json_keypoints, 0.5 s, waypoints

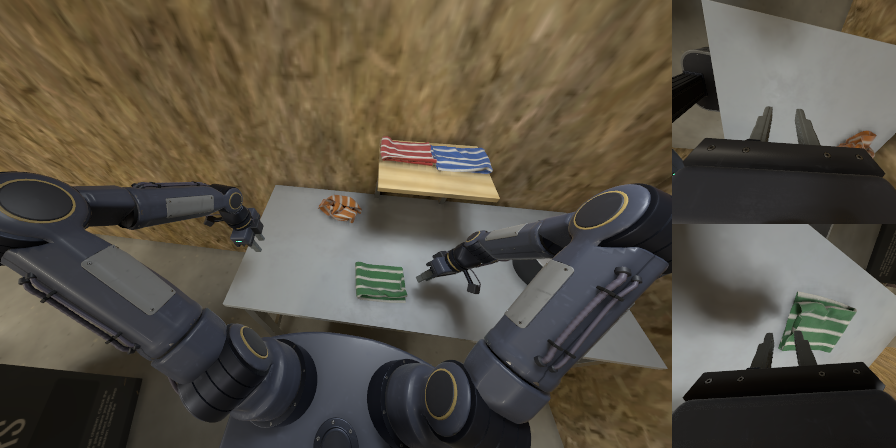R 407 -238 82, -4 42 -91, -41 82 40, 29. L 416 322 162, 6 -12 -99, 99 10 5, 32. Base. Head 8 52. Camera 47 11 791, 61 9 -79, 14 -99 0
{"right": {"points": [411.9, -289.0, 191.1, 417.4, -258.6, 72.6, 397.1, -218.4, 92.2]}, "left": {"points": [408.7, 336.0, 280.8, 442.0, 324.5, 163.1, 389.8, 319.5, 160.6]}, "base": [0.0, 0.0, 0.000], "head": [0.140, 0.907]}

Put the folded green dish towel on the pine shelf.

{"right": {"points": [401.5, -261.6, 198.1, 412.9, -239.1, 77.7, 376.9, -201.8, 93.4]}, "left": {"points": [394.1, 244.3, 265.6, 431.5, 232.7, 148.1, 370.3, 227.6, 145.2]}, "base": [0.0, 0.1, 0.000], "head": [0.138, 0.907]}
